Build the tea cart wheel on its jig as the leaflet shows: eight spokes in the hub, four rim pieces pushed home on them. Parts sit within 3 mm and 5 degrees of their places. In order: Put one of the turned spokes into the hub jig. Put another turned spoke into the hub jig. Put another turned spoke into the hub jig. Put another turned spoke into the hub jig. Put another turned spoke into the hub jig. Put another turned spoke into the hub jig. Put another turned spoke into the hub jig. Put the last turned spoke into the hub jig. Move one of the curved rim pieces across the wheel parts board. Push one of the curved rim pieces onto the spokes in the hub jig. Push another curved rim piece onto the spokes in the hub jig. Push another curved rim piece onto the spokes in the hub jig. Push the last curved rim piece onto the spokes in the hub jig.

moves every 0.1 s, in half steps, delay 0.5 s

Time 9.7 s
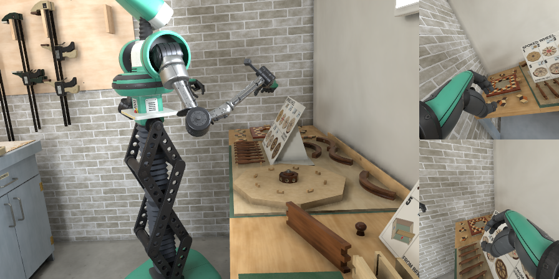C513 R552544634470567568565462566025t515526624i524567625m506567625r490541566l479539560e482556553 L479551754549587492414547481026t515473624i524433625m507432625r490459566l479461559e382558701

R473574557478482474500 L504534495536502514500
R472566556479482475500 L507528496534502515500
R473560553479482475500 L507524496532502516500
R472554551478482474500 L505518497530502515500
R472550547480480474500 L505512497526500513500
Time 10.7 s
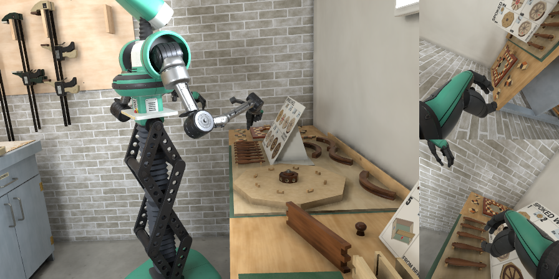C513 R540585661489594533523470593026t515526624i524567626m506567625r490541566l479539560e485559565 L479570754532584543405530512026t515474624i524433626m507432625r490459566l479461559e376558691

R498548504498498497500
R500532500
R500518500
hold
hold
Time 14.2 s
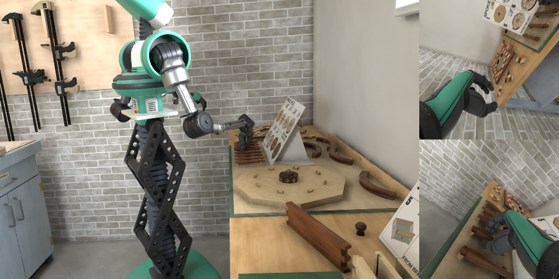C513 R534615669501598521504479598015t515532624i524562625m506561625r490540563l479539557e483561572 L480571754529582549404526514026t515474624i524433626m507432625r490459566l479461559e376558690

R504448396519508501500
R506454390519508501500
R506462388518508499500
R510470386517508497500
R513480384515508498500
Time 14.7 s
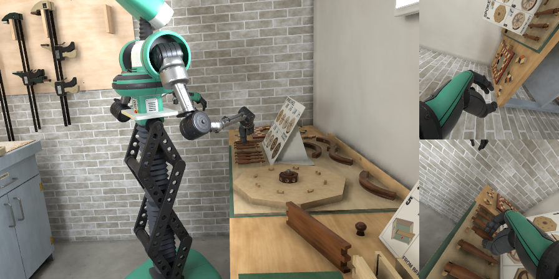C513 R535601658502596527507473596015t515532624i523562625m506561625r490541560l478540555e479559560 L480571754529582549404526514026t515474624i524433626m507432625r490459566l479461559e376558690

R518488383513508499500
R522494383512510500500
R528498384507510500500
R533500386504510500500
R537500388500510500500
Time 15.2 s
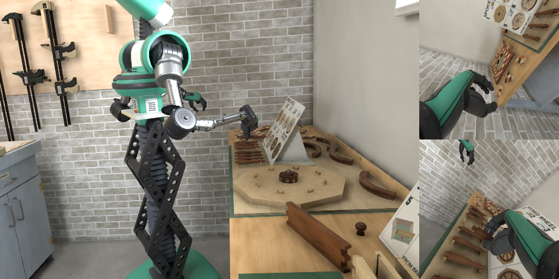C513 R537589628507590543514456589015t515532624i523562625m506561625r490541560l478540554e464550537 L480571754529582549404526514026t515474624i524433626m507432625r490459566l479461559e376558690

R542502390498510501500
R548502391497510502500
R552504394494510501500
R556506398489510502500
R561508402484510505500
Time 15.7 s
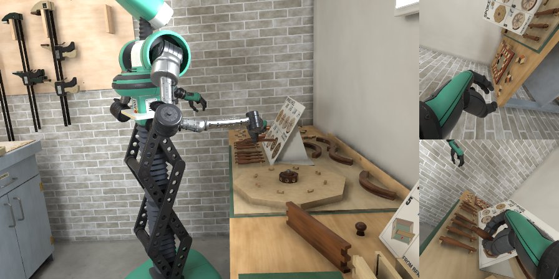C513 R543587602511587549520450584015t515532624i523562625m506561625r490541560l478540554e458548533 L480571754529582549404526514026t515474624i524433626m507432625r490459566l479461559e376558690

R564512407478510506500e561466478
R566516411472510507500
R568522414468510509500
R571526419467510510500
R570530422465510511500
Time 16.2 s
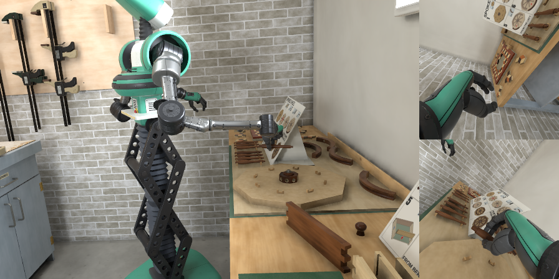C513 R557589571514589543528455584015t515532624i523562625m506561625r490541560l478540554e467544530 L480571754529582549404526514026t515474624i524433626m507432625r490459566l479461559e376558690

R564532431467508510500
R555536443471506510500
R539538459479506508500
R524538477486504504500
R511532491
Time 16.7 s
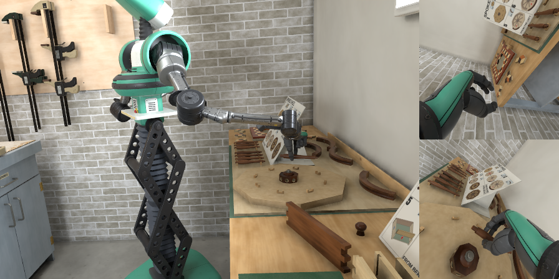C513 R574594548509598519538479590015t515532624i523562625m506561625r490541560l478540554e487534528 L480571754529582549404526514026t515474624i524433626m507432625r490459566l479461559e376558690

R503520498
R500508500497500499500
R499504503
hold
hold
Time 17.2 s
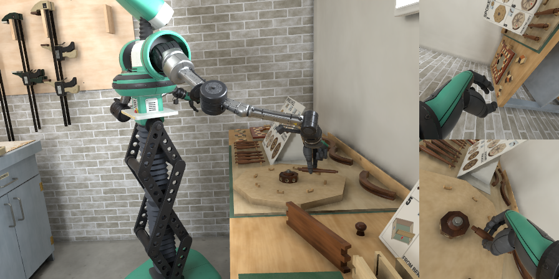C513 R584604535502600500543499590015t515532624i523562625m506561625r490541560l478540554e502531537 L480571754529582549404526514026t515474624i524433626m507432625r490459566l479461559e376558690

hold
hold
hold
hold
R500510500500498500500
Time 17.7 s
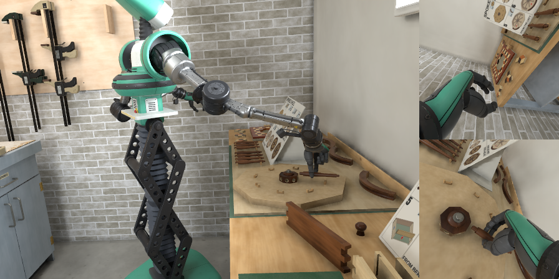C513 R585606535503600498543500590015t515532624i523562625m506561625r490541560l478540554e502531537 L480571754529582549404526514026t515474624i524433626m507432625r490459566l479461559e376558690

R500520500499496498500
R500522500
R498516501
R496510500
R494504501
R492500502
R489500504
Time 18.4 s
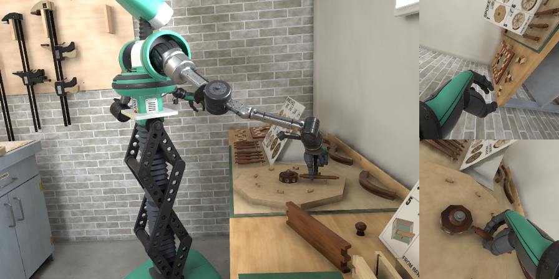C513 R585609535504600498542500591015t515532624i523562625m506561625r490541560l478540554e504531540 L480571754529582549404526514026t515474624i524433626m507432625r490459566l479461559e376558690

R485500506501500502500
R484500509
R484502509502500503500
R483502507
R489502504
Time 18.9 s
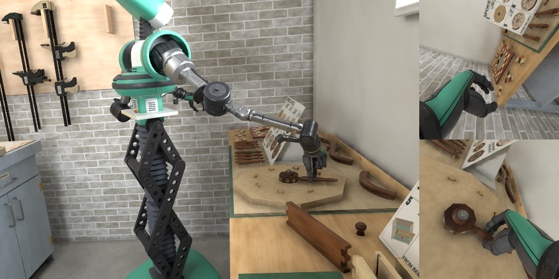C513 R583610536504600498542500591015t515532624i523562625m506561625r490541560l478540554e501533538 L480571754529582549404526514026t515474624i524433626m507432625r490459566l479461559e376558690

R494500501501500502500
R497500502
hold
R498500501
hold
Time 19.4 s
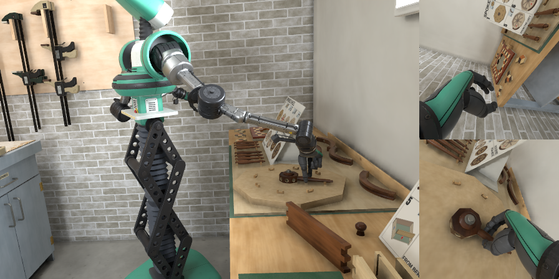C513 R579611538502600499542500591015t514532624i523562625m506561625r490541560l478540554e497534536 L480571754529582549404526514026t515474624i524433626m507432625r490459566l479461559e376558690

hold
R500498500t501504499i500498499l500500499
Rt500501500i500499500m500499500
Rt500499500i500501500m500501500l500500501
R500496500t500499500i500501500m500502500l500500501
R500490500t500498500i500502500m500502500
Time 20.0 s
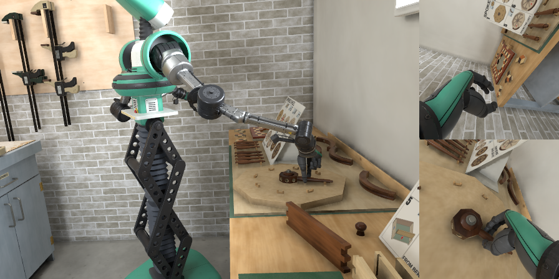C513 R579611538501600499542500591015t514532624i523562625m506561625r490541560l478540554e497534536 L480571754529582549404526514026t515474624i524433626m507432625r490459566l479461559e376558690

R498484501t500498500i500503500m500503500
R495472507502500496500t500496500i500504500m500504500
R491462517507498492500t501497500m500504500r500500502l501500502
R484456532513498486500r500500503e446498462
R474458547517498481500r500500504
R466462561521498476500l500500502
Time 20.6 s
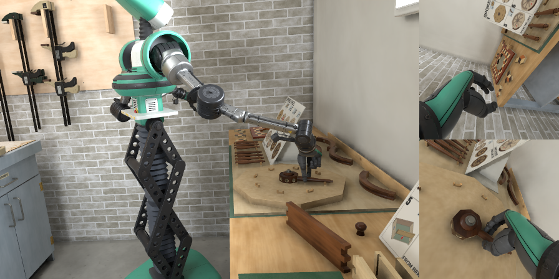C513 R579609538501600499542500591020t514529624i523564626m506563625r490541559l478540555e496534535 L480571754529582549404526514026t515474624i524433626m507432625r490459566l479461559e376558690

R462466570525498472500r500500502
R459472577526498469500r500500502l500500502
R458474582527498471500
R457478590525498472500
R457482597526500473500r500499501l501499501e428544539
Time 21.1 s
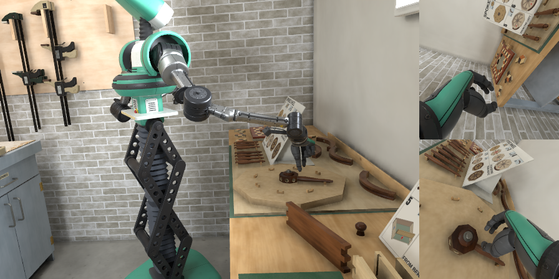C513 R574599548515598510539485591026t515526624i523567625m506567625r490541563l478540557e481535526 L480571754529582549404526514026t515474624i524433626m507432625r490459566l479461559e376558690

R458490603524498477500e436538542
R457494606518498480500r500499501
R459496609513496486500
R459496609509494492500
R464498609507492496500
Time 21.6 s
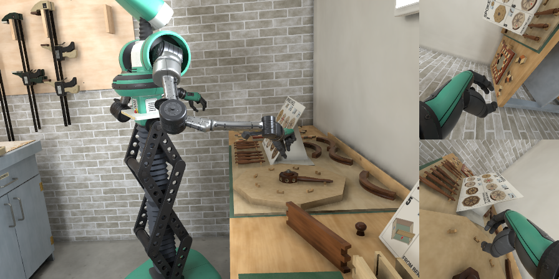C513 R564592571538587531530456585026t515526624i523567625m506567625r490541565l478540559e460546532 L480571754529582549404526514026t515474624i524433626m507432625r490459566l479461559e376558690

R465500611503492498500e489512520
R468498611502492499500e499508514
R468498611500492500500e508510514
R470498612498490504500
R473500613496488505500
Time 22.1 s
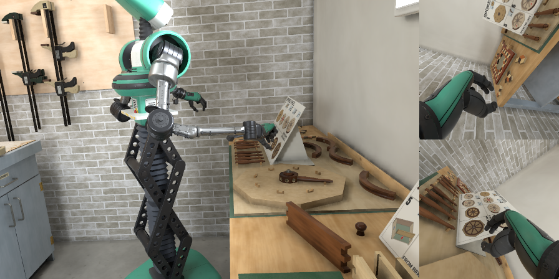C513 R554591599546578542522444580026t515526624i523567625m506567625r490540566l479539560e450553541 L480571754529582549404526514026t515474624i524433626m507432625r490459566l479461559e376558690

R475502612493486508500
R476504611489486513500
R479508612487484517500e556524553
R480516613483484519500e556528572
R480524613483484522500e557524582
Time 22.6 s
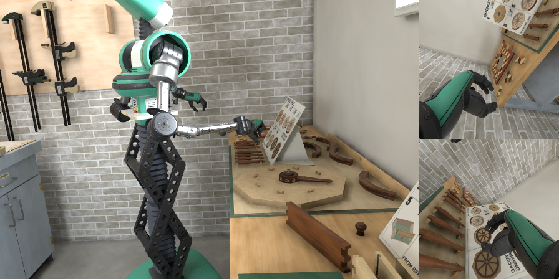C513 R546591628541579545516445582026t515526624i523567625m506567625r490540566l479539560e453556545 L480571754529582549404526514026t515474624i524433626m507432625r490459566l479461559e376558690

R483528610483484522500e559518586
R484532604484484521500e557510590
R485536597484484521500
R487534581488488519500
R489528562492492514500e548488546
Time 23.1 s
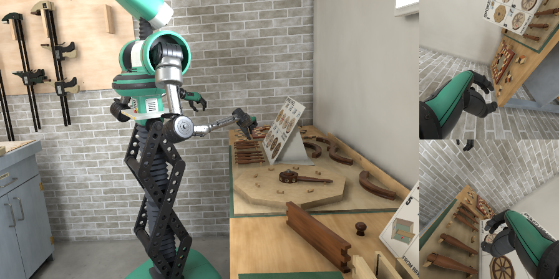C513 R539595657523589539511458590026t515526624i523567625m506567625r490540566l479539560e468562560 L480571754529582549404526514026t515474624i524433626m507432625r490459566l479461559e376558690

R493520536495494507500e535490521
R499512514498498504500e519494510
R499506505
hold
hold
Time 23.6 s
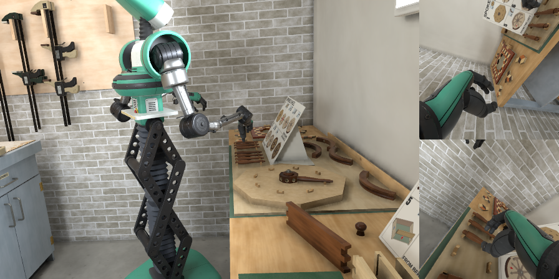C513 R535603678504596529506470595026t515526624i523567625m506567625r490540566l479539560e479563577 L480571754529582549404526514026t515474624i524433626m507432625r490459566l479461559e376558690

hold
hold
R501508497500498500500
R501516497
R502528499500498500500
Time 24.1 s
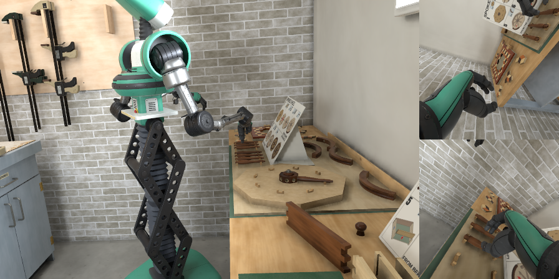C513 R534605682501596528506472596026t515526624i523567625m506567625r490540566l479539560e483561581 L480571754529582549404526514026t515474624i524433626m507432625r490459566l479461559e376558690

R501536502500498500500e510496501
R501538502500498500500e515494498
R502530499e514494496
R500520500
R499514498
hold
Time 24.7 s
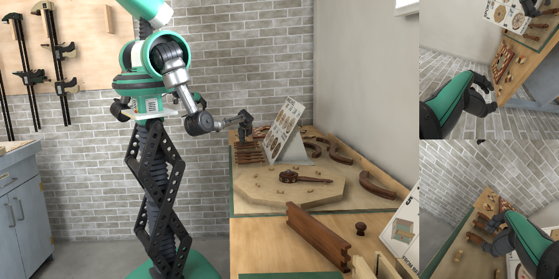C513 R534611682501596528504472596026t515526624i523567625m506567625r490540566l479539560e484561581 L480571754529582549404526514026t515474624i524433626m507432625r490459566l479461559e376558690

hold
hold
hold
hold
Rt500505500i500495500m500495500
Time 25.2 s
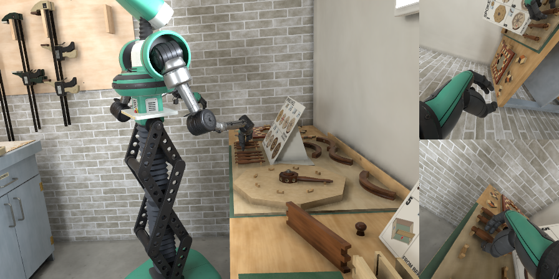C513 R535616682501596528504472596026t515526624i523567625m506567625r490540566l479539560e486560581 L480571754529582549404526514026t515474624i524433626m507432625r490459566l479461559e376558690

hold
Rt500505500i500495500m500495500
Rt500502500i500498500m500499500
Rt500504499i500497499m500498499r500500499l500500499
Rt500505499m500498499r500500497l500500497
R500496500t500506498i500496499m500497499
R500488500r500500497
R501474495499500498500r500500497l501501498
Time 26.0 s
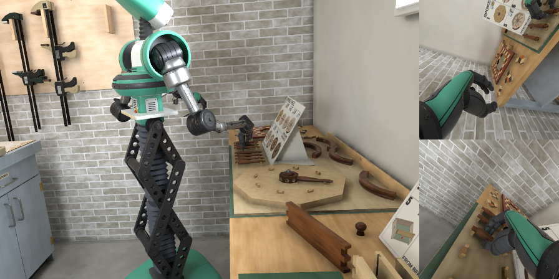C513 R535616682501596528504472596017t515530625i524563626m506562625r490540566l479539560e486560581 L480571754529582549404526514026t515474624i524433626m507432625r490459566l479461559e376558690

R504460486497504495500t501505499l501501498
R507448468495508491500r500501498l500501498
R511438452492514486500
R515436434491518480500
R517438421490522478500r500501498l500500499
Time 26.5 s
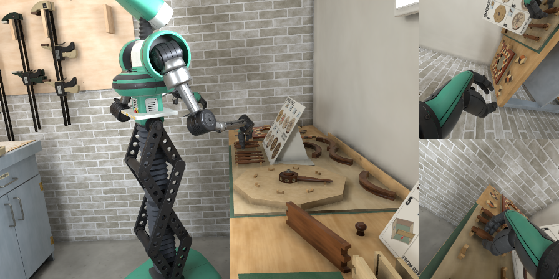C513 R535614682501596528504472596015t515532624i524562625m506562625r490540563l479539557e486560581 L480571754529582549404526514026t515474624i524433626m507432625r490459566l479461559e376558690

R520444412487526478500e462500439
R523450408486526476500e459498445
R525456404486526476500e458496448
R525460400485526479500
R524468398486526480500
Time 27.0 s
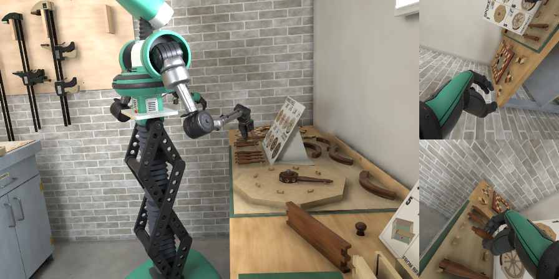C513 R538599668518596520513478597015t515532624i524562626m506561625r490541560l478540554e482560566 L480571754529582549404526514026t515474624i524433626m507432625r490459566l479461559e376558690

R526476397486526480500
R527484394488526484500
R528490393490526487500
R527496392492526491500
R527498392494526494500e456482468
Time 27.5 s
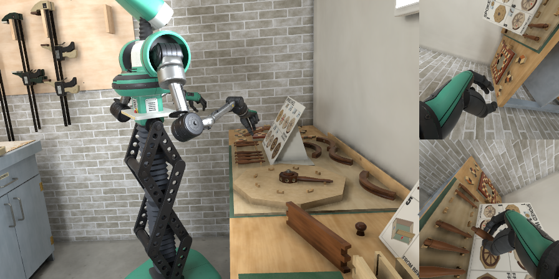C513 R545587642539592503531484594015t515532624i524562626m506561625r490542559l478540554e471558552 L480571754529582549404526514026t515474624i524433626m507432625r490459566l479461559e376558690

R528500389496526498500e461482472
R528500389497526499500
R526502390499524498500
R526502390500524500500
R526502390501524502500
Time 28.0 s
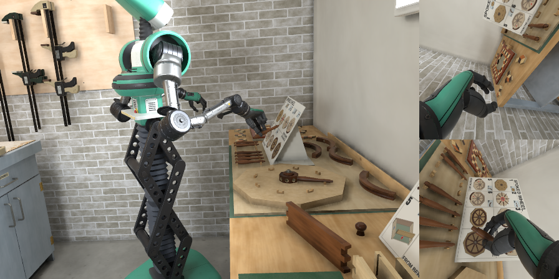C513 R553584615547587487550486585015t515532624i524562626m506561625r490542559l478540554e461553541 L480571754529582549404526514026t515474624i524433626m507432625r490459566l479461559e376558690

R526504390503524505500
R525508391505524509500
R526512390509524511500
R526514390512522514500
R525518391515522517500
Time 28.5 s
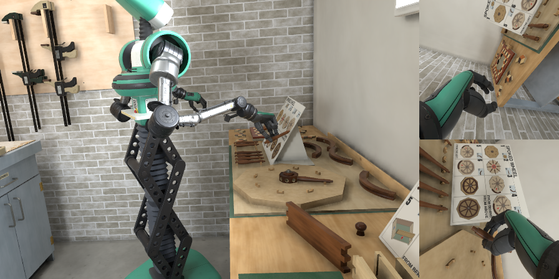C513 R560584586543587477567486573015t515532624i524562626m506561625r490542559l478540554e453548533 L480571754529582549404526514026t515474624i524433626m507432625r490459566l479461559e376558690

R525524391516522519500
R523530392518522519500
R523532396521522520500t502505499i499496499
R522534399522520522500
R521538409520518518500
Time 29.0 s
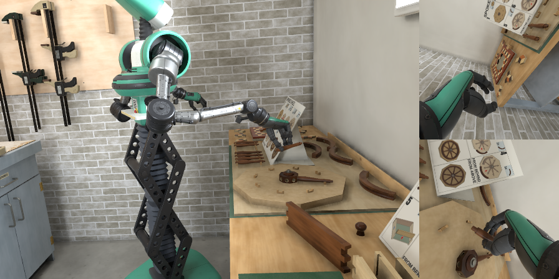C513 R566588558529593478582488557015t515532624i524562626m506561625r490542559l478540554e454541527 L480571754529582549404526514026t515474624i524433626m507432625r490459566l479461559e376558690

R517540425516516516500
R511542447511512512500
R505536469506506506500
R502528487502502503500
R501518497
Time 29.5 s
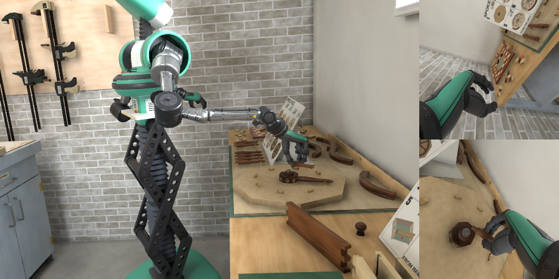C513 R571597532508599492592496539015t516531624i524562626m506561625r490542559l478540554e464536523 L480571754529582549404526514026t515474624i524433626m507432625r490459566l479461559e376558690

R500510500
hold
R500500500
hold
hold
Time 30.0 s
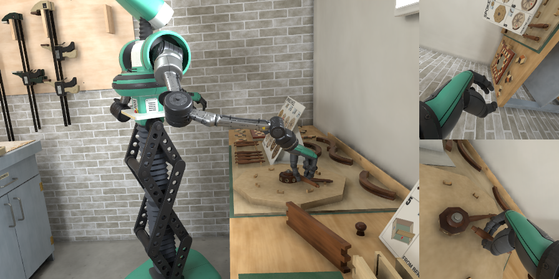C513 R573605524501600498594500534015t516531624i524562626m506561625r490542559l478540554e470537525 L480571754529582549404526514026t515474624i524433626m507432625r490459566l479461559e376558690

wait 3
R499508503
R498518504497500499500
R498522504
R498518504
R498510504
R499504505t500505499
R498500508
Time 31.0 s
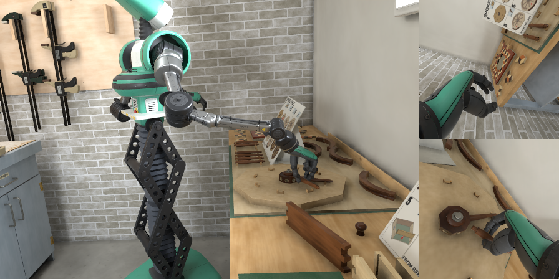C513 R573607524501600497594500534015t516531624i524562626m506561625r490542559l478540554e470538525 L480571754529582549404526514026t515474624i524433626m507432625r490459566l479461559e376558690

R495500512
R495500515
R496500516503500501500
R494502517
R494502517503498501500
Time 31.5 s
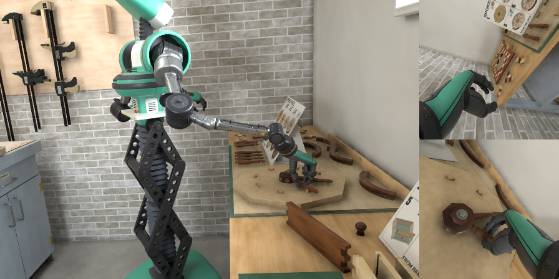C513 R572610525501600496594500534015t516531624i524562626m506561625r490542559l478540554e470539526 L480571754529582549404526514026t515474624i524433626m507432625r490459566l479461559e376558690

R495502512503500501500
R499500505503500501500
hold
R499500503
hold
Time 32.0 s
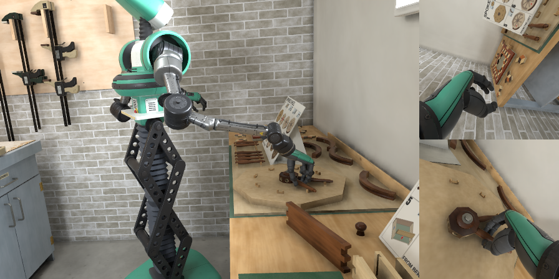C513 R571611529501600497594500534015t515531624i524562626m506561625r490542559l478540554e468540527 L480571754529582549404526514026t515474624i524433626m507432625r490459566l479461559e376558690

hold
Rt501503499i500498499m500499499
R499498503t501500500i500501500m500499500
Rt500499500m500501500
Rt500498500i500502500m500502500
R500492500t500498500i500502500m500503500
R498484501t500497500i500503500m500504500
R498470508496498498500t501497500i500504500m500504500r500500502l500500502
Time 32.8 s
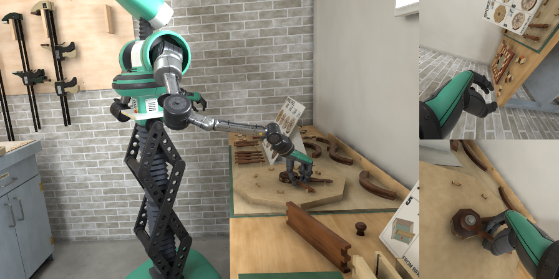C513 R570611530501600499594500534016t514530624i524562625m506561625r490542559l478540554e468540527 L480571754529582549404526514026t515474624i524433626m507432625r490459566l479461559e376558690

R495462519493496495500r500499505l500499504
R492456537490494490500t501499500
R487456554485490486500r500499505l501499503
R484458567479488480500r500500502
R481464578475486477500r500500502l500500502
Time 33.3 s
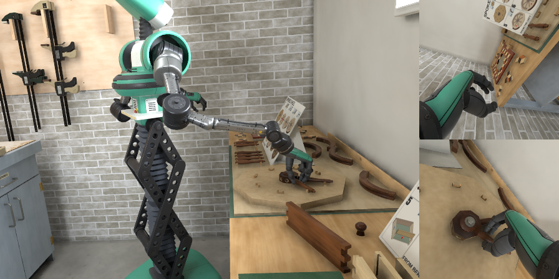C513 R570608531501600498594500535023t514527624i524565625m506565625r490542559l478540554e467539526 L480571754529582549404526514026t515474624i524433626m507432625r490459566l479461559e376558690

R478470586475484477500l500500501
R479472591475484477500l500500501
R477474596477484476500e462540543
R477476599477484476500
R476480602478484478500
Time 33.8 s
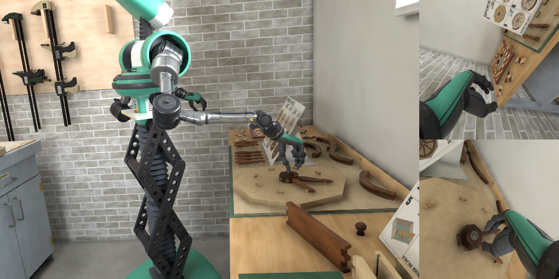C513 R567597545517597483590492543026t515526624i524567625m506567625r490540565l479539559e457540525 L480571754529582549404526514026t515474624i524433626m507432625r490459566l479461559e376558690

R478484605481482479500
R477490608484480481500
R477494608488480484500
R475496609491480489500
R475496609494478494500
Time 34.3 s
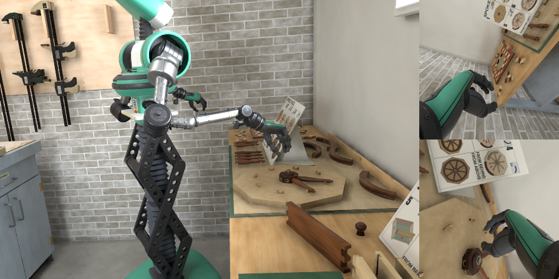C513 R562590569539586468580485558026t515526624i524567625m506567625r490540566l479539559e448549536 L480571754529582549404526514026t515474624i524433626m507432625r490459566l479461559e376558690

R476498606498478497500
R478500605499478498500
R477500608500476500500
R477500608501476502500
R476502606505476504500
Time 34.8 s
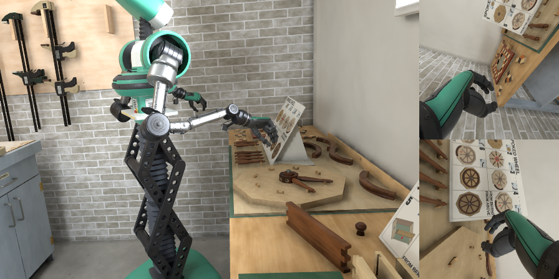C513 R556588597555577468566482573026t515526624i524567625m506567625r490540566l479539560e445556547 L480571754529582549404526514026t515474624i524433626m507432625r490459566l479461559e376558690

R478502605506476506500
R478502605506476510500
R481504606508476514500
R481508603511474519500
R481510599511474523500e554506538
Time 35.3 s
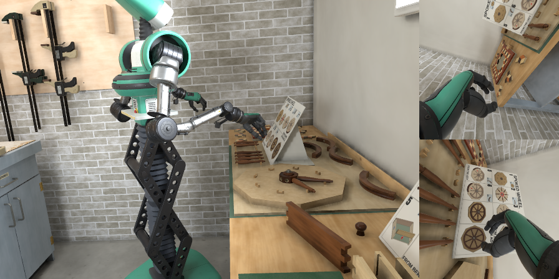C513 R550588626560577480550482585026t515526624i524567625m506567625r490540566l479539560e451561555 L480571754529582549404526514026t515474624i524433626m507432625r490459566l479461559e376558690

R484514595512474525500
R484520592513474527500
R486524587514476529500
R486526584514476529500
R488528583513476530500
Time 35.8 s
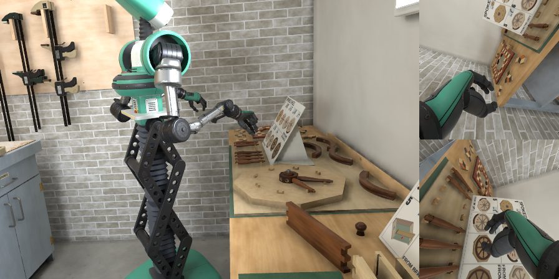C513 R544590653552585498533482592026t515526624i524567625m506567625r490540566l479539560e463564565 L480571754529582549404526514026t515474624i524433626m507432625r490459566l479461559e376558690

R487530581513476530500
R489530576512478528500e560482544
R490532571511480526500e561478541
R494530557510484522500e553476536
R495524542510488517500e544478528
